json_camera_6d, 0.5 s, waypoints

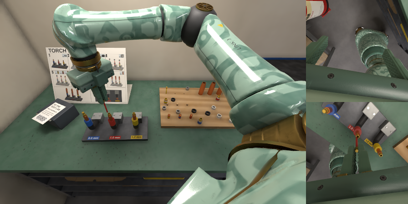R -170 -11 423, 1 72 70, 58 -57 58, 7. L -409 187 117, 0 72 69, 77 -45 46, 110. Base. Head -40 44. Camera 514, 0 -72 -69
{"right": {"position": [-0.170, -0.011, 0.423], "rotation": [-0.816, -0.397, 0.421, 0.578, -0.573, 0.580], "gripper": 0.007}, "left": {"position": [-0.409, 0.187, 0.117], "rotation": [-0.644, -0.531, 0.551, 0.765, -0.447, 0.464], "gripper": 0.110}, "base": [0.000, 0.000, 0.000], "head": [-0.698, 0.766]}

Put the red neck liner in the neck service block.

{"right": {"position": [-0.167, -0.008, 0.427], "rotation": [-0.815, -0.398, 0.421, 0.579, -0.572, 0.581], "gripper": 0.000}, "left": {"position": [-0.409, 0.187, 0.116], "rotation": [-0.644, -0.531, 0.551, 0.765, -0.447, 0.463], "gripper": 0.110}, "base": [0.000, 0.000, 0.000], "head": [-0.698, 0.766]}
